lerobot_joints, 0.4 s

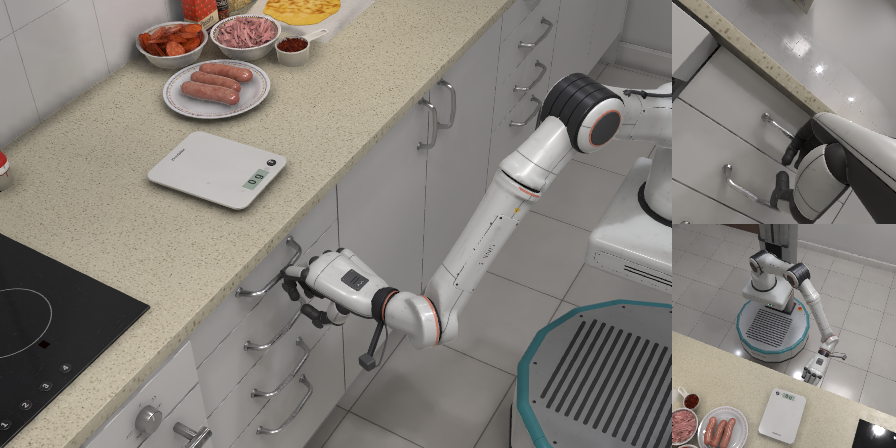R joints -63 59 85 102 -81 -14, 599 535 737, 67 -6 -74, 74 -6 67, 2, tips 24 48 154, 26 82 156, 9 62 105, -14 57 94, -30 56 84. Torso joints 409. Camera -112 1458 1941, 42 -63 -66, -85 -53 -3
{"j1.pos": -63.4, "j2.pos": 58.6, "j3.pos": 84.7, "j4.pos": 102.0, "j5.pos": -80.6, "j6.pos": -13.7, "grip.pos": 2, "thumb_x.pos": 24.2, "thumb_y.pos": 48.3, "thumb_z.pos": 154.3, "index_x.pos": 25.7, "index_y.pos": 82.2, "index_z.pos": 155.8, "middle_x.pos": 9.0, "middle_y.pos": 61.6, "middle_z.pos": 105.1, "ring_x.pos": -14.5, "ring_y.pos": 57.0, "ring_z.pos": 93.9, "little_x.pos": -30.2, "little_y.pos": 55.6, "little_z.pos": 84.5, "t1.pos": 409.1}

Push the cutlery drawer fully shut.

{"j1.pos": -65.4, "j2.pos": 56.1, "j3.pos": 87.7, "j4.pos": 104.6, "j5.pos": -81.1, "j6.pos": -13.9, "grip.pos": 18, "thumb_x.pos": 23.2, "thumb_y.pos": 36.0, "thumb_z.pos": 154.3, "index_x.pos": 22.8, "index_y.pos": 103.4, "index_z.pos": 156.4, "middle_x.pos": 8.7, "middle_y.pos": 62.2, "middle_z.pos": 105.5, "ring_x.pos": -14.6, "ring_y.pos": 57.1, "ring_z.pos": 93.9, "little_x.pos": -29.1, "little_y.pos": 55.5, "little_z.pos": 84.2, "t1.pos": 409.1}
